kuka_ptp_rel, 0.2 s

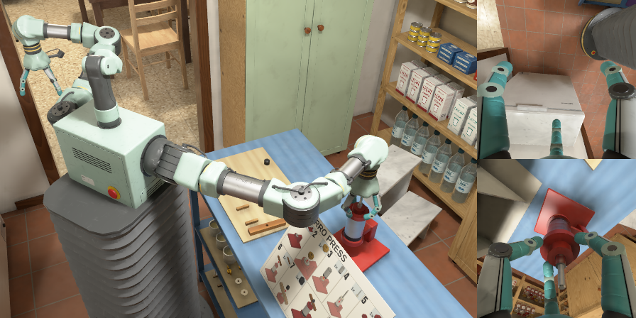R joints 45 90 -38 78 -132 119 154, 332 -672 221, 0 -1 -100, 89 -45 0, 56, tips 0 -33 145, 37 19 147, -34 2 143. L joints 105 14 69 110 26 125 97, 221 562 348, 0 0 -100, 0 -100 0, 142, tips 0 82 147, 71 -41 147, -71 -41 147. Torso joints 447. Base. Camera -703 -867 1246, 66 40 -64, 51 -86 -1

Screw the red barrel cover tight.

R: PTP_REL {A1 0.14, A2 -0.42, A3 0.37, A4 -0.68, A5 -0.82, A6 1.01, A7 6.02}
R: GRIP(41.2)
R: SET_thumb({thumb_x 0.0, thumb_y -1.8, thumb_z 0.5})
R: SET_index({index_x 1.1, index_y -0.2, index_z 0.0})
L: PTP_REL {A1 0.01, A2 -0.05, A3 -0.02, A4 0.04, A5 -0.02, A6 -0.01, A7 0.00}
